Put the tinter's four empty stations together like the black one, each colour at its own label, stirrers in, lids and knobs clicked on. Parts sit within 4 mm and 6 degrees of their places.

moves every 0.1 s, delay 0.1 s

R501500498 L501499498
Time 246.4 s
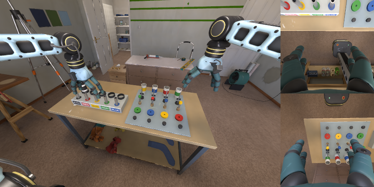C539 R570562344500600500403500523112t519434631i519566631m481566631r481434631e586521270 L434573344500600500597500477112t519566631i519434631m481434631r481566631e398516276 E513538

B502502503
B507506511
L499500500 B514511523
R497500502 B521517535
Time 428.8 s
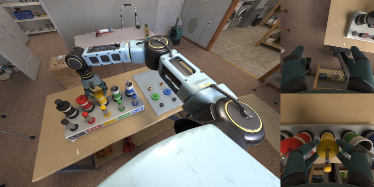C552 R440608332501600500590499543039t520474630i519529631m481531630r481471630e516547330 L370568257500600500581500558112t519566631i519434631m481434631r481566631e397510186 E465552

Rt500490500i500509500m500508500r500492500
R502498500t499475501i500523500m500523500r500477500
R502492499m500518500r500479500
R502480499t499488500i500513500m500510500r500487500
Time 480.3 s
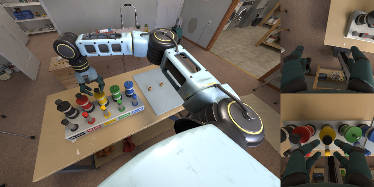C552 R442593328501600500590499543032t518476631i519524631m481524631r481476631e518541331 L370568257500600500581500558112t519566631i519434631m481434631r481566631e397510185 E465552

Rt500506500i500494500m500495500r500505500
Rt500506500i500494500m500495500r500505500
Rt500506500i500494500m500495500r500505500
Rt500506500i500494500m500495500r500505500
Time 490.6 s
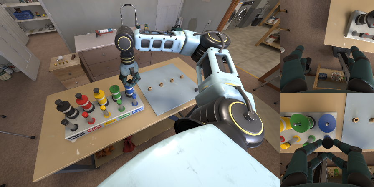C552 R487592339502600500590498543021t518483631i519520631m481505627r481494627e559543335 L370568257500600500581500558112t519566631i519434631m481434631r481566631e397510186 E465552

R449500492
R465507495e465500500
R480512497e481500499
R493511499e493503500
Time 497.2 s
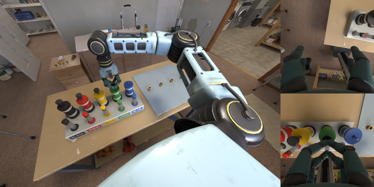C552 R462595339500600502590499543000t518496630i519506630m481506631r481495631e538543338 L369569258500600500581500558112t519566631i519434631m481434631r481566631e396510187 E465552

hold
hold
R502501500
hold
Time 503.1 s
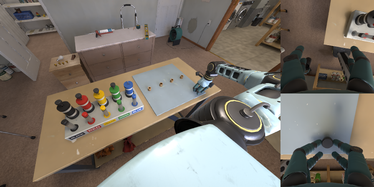C552 R612642366501600500590499543023t518481631i519521631m481517630r481483630e608558295 L369569258500600500581500558112t519566631i519434631m481434631r481566631e396510186 E465552

Ri500477491m500485494r500515494
R500497498i500476490m500491496
R497488498t500510497i500482494m500499500r500501500
R493477497t500506498i500488496m500504502r500496502
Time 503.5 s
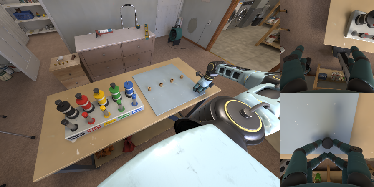C552 R612641366501600500590499543022t518482630i519520631m481506626r481494626e608558295 L369569258500600500581500558112t519566631i519434631m481434631r481566631e396510186 E465552

R479468495i500488497
R464464493t500508498i500487496m500502501r500499501
R451463491t500510497i500485495m500498499r500502499e504500488
R444465490t500511497i500482494m500495498r500505498
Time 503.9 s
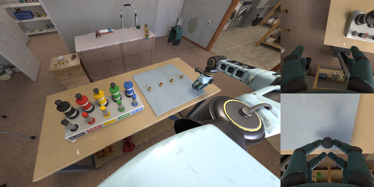C552 R604631365501600501590499543022t518481631i519520631m481509628r481491628e609556291 L369569258500600500581500558112t519566631i519434631m481434631r481566631e396510186 E465552

R440467489t500512496i500480492m500493497r500506497
R439469489t500514495i500478491m500493497r500507497
R438471488t500515494i500476490m500492496r500508496
R438472489r500508496
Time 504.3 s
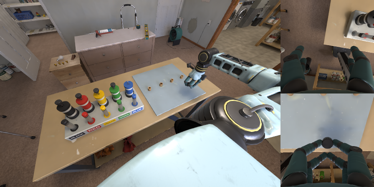C552 R584620361501600501590498543022t518482631i519520631m481506626r481494626e610556289 L369569258500600500581500558112t519566631i519434631m481434631r481566631e396510186 E465552

R437473488
R437474488
R436475488
R436476488
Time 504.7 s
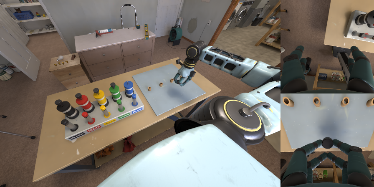C552 R566612358501600501590498543021t518482630i519520631m481506626r481494626e608555295 L369569258500600500581500558112t519566631i519434631m481434631r481566631e396510186 E465552

R436476488
R436477488
R436478489
R436478488
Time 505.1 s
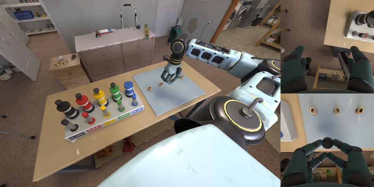C552 R541603354501600501590498543021t518482630i519520631m481506626r481494626e603553306 L369569258500600500581500558112t519566631i519434631m481434631r481566631e396510186 E465552

R436479488
R435480488e458488539
R435482488e454485537
R435483488
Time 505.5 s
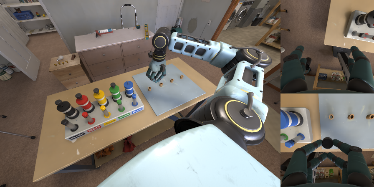C552 R522597351501600500590498543021t518482630i519520631m481506626r481494626e591551320 L369569257500600500581500558112t519566631i519434631m481434631r481566631e397510186 E465552

R435485488
R436487488
R440493489
R447499490
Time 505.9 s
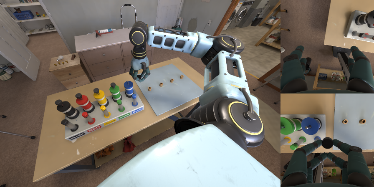C552 R497591347502600500590498543021t518482630i519520631m481506626r481494626e573546331 L370569257500600500581500558112t519566631i519434631m481434631r481566631e397510186 E465552

R462507493
R478512495
R492510498
Rt500512496i500478491m500495498r500505498
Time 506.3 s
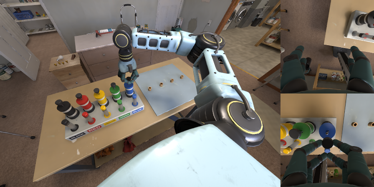C552 R484593344502600500590498543021t518482630i519520631m481506626r481494626e560545335 L370569257500600500581500558112t519566631i519434631m481434631r481566631e397510185 E465552

Rt500507498i500485495m500502501r500498501
Rt500506499i500488496m500504502r500496502
hold
hold
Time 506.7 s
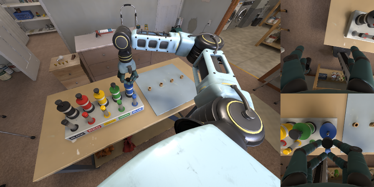C552 R483594344501600500590499543022t518481631i519520631m481508628r481492628e559545335 L370569257500600500581500558112t519566631i519434631m481434631r481566631e397510185 E465552

Rm500501500
R501500499
R502500500
hold
R502500500
hold
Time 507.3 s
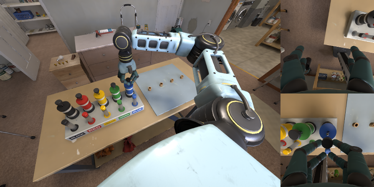C552 R484594344501600500590499543023t518481631i519520631m481510628r481490628e559545335 L370569257500600500581500558112t519566631i519434631m481434631r481566631e397510186 E465552

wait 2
R500500501
R499501503e498496500
R498502505e497496500
R498501506e495499501
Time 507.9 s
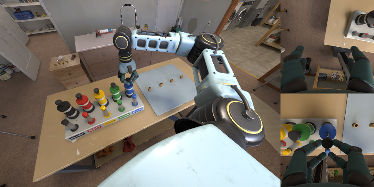C552 R483594345501600500590499543023t518481631i519520631m481510628r481490628e559545335 L370569257500600500581500558112t519566631i519434631m481434631r481566631e397510186 E465552

R498501506e495501501
R498502505
R499503503
R500504501
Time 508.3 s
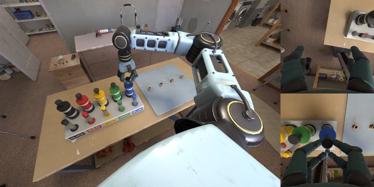C552 R483595347501600500590499543023t518481631i519520631m481510628r481490628e558545336 L370569257500600500581500558112t519566631i519434631m481434631r481566631e397510185 E465552

R501506500
R501507499
R501506499
R501504499
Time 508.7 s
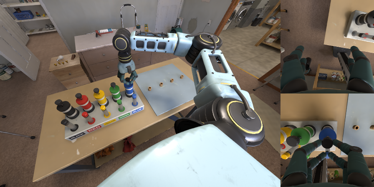C552 R482597348501600500590499543023t518481631i519520631m481510628r481490628e558545336 L370568257500600500581500558112t519566631i519434631m481434631r481566631e397510185 E465552

hold
hold
hold
R501500499t500505499i500492498
Rt500501500i500498500
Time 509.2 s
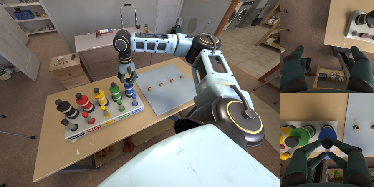C552 R482598348501600500590499543023t518481631i519520631m481510628r481490628e558546336 L370568257500600500581500558112t519566631i519434631m481434631r481566631e397510185 E465552

Rt500499500i500502500m500502500r500498500
R501499500t500496499i500503499m500504500r500496500
Rt500494500i500506500m500509501r500491501
R501497500m500511502r500489502
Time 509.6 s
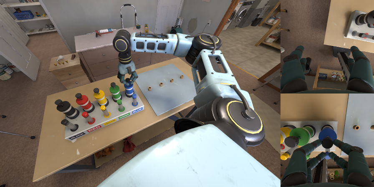C552 R482598348501600500590499543028t518478631i519523631m481512628r481488628e558546336 L370568257500600500581500558112t519566631i519434631m481434631r481566631e397510186 E465552

R501490499t500498500i500502500m500510502r500490502
R501484499m500507502
R501485499i500499500r500496501
Rm500503501
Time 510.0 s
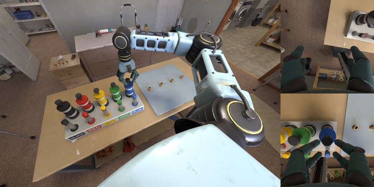C552 R482595348501600500590499543035t518475631i519526631m481522630r481478630e558545336 L370568257500600500581500558112t519566631i519434631m481434631r481566631e397510185 E465552

Rr500498501
hold
hold
R501499499t500505500i500495500m500495500r500505500
R502498498
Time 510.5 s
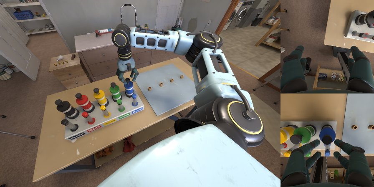C552 R482593348501600500590499543034t518475631i519525631m481525631r481475631e558544336 L370568257500600500581500558112t519566631i519434631m481434631r481566631e397510185 E465552

Rt500505500i500495500m500495500r500505500
Rt500505500i500495500m500495500r500505500
Rt500505500i500495500m500495500r500505500
Rt500505500i500495500m500495500r500505500
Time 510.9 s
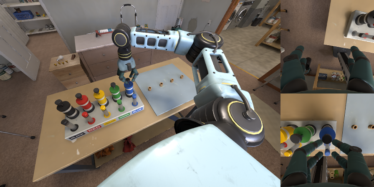C552 R483593347501600500590499543020t518482631i519519631m481518631r481482631e558544336 L370568257500600500581500558112t519566631i519434631m481434631r481566631e397510186 E465552

Rt500505500i500495500m500495500r500505500
Rt500505500i500495500m500495500r500505500
R501501499t500505500i500495500m500495500r500505500
R501503499t500505500i500495500m500495500r500505500
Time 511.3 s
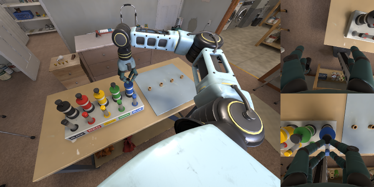C552 R483593347501600500590499543010t518488631i519514631m481513631r481487631e558544336 L370568257500600500581500558112t519566631i519434631m481434631r481566631e397510185 E465552

R501505499t500505500i500495500m500495500r500505500
R501506499t500505500i500495500m500495500r500505500
R501507499i500495500m500495500r500505500
R501508499t500504498i500493497m500494497r500506497
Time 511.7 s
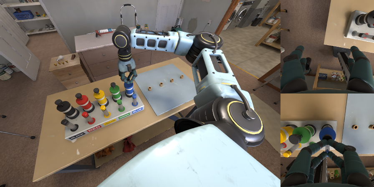C552 R483594347501600501590499543000t518494631i519508631m481507631r481493631e558545336 L370568257500600500581500558112t519566631i519434631m481434631r481566631e397510186 E465552

R501510500t500510495i500484492m500485492r500515492
R501512501t500515492i500477487m500478487r500522487
R501514501
R501516500
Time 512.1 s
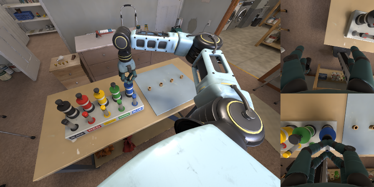C552 R482595348500600502590499543000t518496630i519506630m481505630r481495631e558545337 L369569258500600500581500558112t519566631i519434631m481434631r481566631e397510187 E465552

R502517500r500521488
R501501501499500500500
R501501502498500499500
hold
